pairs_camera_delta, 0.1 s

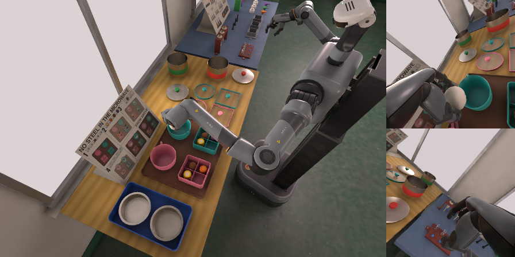R 514 -635 1370, -22 47 85, -92 -38 -3, 26, tips 17 17 123, 26 76 125, 6 43 74, -13 41 66. L -96 -21 1022, 0 54 84, 48 74 -48, 31, tips 17 -14 124, 26 -78 125, 6 -45 63, -14 -42 56. Base. Camera 1026, -1 -56 -83

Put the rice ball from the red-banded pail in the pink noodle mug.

R: position x=+0 y=+0 z=+0 grip=+1 thumb thumb_x=+0 thumb_y=+0 thumb_z=+0 index index_x=+0 index_y=+0 index_z=+0 middle middle_x=+0 middle_y=+0 middle_z=+0 ring ring_x=+0 ring_y=+0 ring_z=+0 | L: position x=-25 y=+41 z=-27 rotation rx=-0.5 ry=-2.5 rz=-3.7 grip=-15 thumb thumb_x=+2 thumb_y=-12 thumb_z=-1 index index_x=-1 index_y=+11 index_z=-2 middle middle_x=+0 middle_y=+0 middle_z=+0 ring ring_x=+0 ring_y=+1 ring_z=+0 | base forward=+0 left=+0 turn_left=+0.0
